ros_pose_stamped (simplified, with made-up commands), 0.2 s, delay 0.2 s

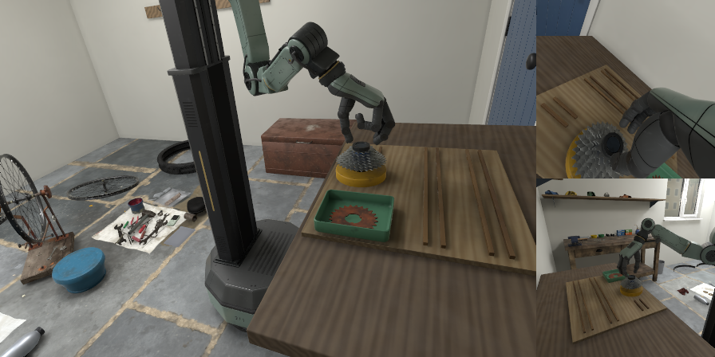R 500 -270 978, 0 -1 -100, 99 10 0, 47, tips 19 23 149, 31 89 150, 8 89 150, -13 48 80. Base. Camera 598 -1046 1298, -38 79 -48, 92 37 -12
pose: {position: {x: 0.5002, y: -0.2702, z: 0.9782}, orientation: {x: 0.670, y: 0.743, z: -0.001, w: 0.003}}
gripper: {position: 0.0473}
thumb: {thumb_x: 0.0192, thumb_y: 0.0231, thumb_z: 0.1490}
index: {index_x: 0.0306, index_y: 0.0893, index_z: 0.1501}
middle: {middle_x: 0.0082, middle_y: 0.0895, middle_z: 0.1500}
ring: {ring_x: -0.0133, ring_y: 0.0484, ring_z: 0.0800}
base: {forward: 0.0000, left: 0.0000, turn_left: 0.000}

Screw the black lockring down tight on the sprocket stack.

pose: {position: {x: 0.4947, y: -0.2651, z: 0.9782}, orientation: {x: 0.381, y: 0.925, z: 0.001, w: -0.001}}
gripper: {position: 0.0475}
thumb: {thumb_x: 0.0193, thumb_y: 0.0230, thumb_z: 0.1489}
index: {index_x: 0.0306, index_y: 0.0894, index_z: 0.1501}
middle: {middle_x: 0.0082, middle_y: 0.0896, middle_z: 0.1499}
ring: {ring_x: -0.0133, ring_y: 0.0485, ring_z: 0.0797}
